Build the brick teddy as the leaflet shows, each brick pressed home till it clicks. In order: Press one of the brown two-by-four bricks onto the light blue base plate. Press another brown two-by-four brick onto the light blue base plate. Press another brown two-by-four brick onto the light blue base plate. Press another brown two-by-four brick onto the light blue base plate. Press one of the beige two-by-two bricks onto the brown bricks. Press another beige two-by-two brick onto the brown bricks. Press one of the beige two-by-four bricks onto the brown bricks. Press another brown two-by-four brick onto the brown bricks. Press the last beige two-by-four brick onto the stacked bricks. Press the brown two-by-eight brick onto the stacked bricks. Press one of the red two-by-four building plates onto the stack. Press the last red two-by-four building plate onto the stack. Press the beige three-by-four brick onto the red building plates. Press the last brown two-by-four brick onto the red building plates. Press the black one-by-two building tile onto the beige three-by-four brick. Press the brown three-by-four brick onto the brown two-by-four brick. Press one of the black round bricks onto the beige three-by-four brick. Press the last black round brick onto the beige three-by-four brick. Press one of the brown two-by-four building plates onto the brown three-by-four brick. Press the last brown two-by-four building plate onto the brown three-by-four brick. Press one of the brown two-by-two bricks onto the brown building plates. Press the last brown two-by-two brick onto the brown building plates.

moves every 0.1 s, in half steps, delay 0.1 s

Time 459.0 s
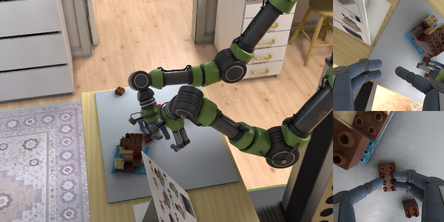C543 R490795530495600498442498582018t500482630i512517631m488517631e568740567 L510753482500600499437501578024t500521630i512480631m488480631e594743469

R503394493490506541500
R496376481491518538500
R485372464490530530500
R471378445489546516500
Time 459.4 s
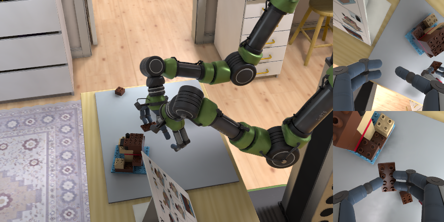C543 R489776528473596495450491586018t500482630i512517631m488517631e576744568 L510753482500600499437501578024t500521630i512480631m488480631e594743469

R459388429487560501500 L502500499
R447406413482574483500
R444428408480578467500
R455478426488564461500
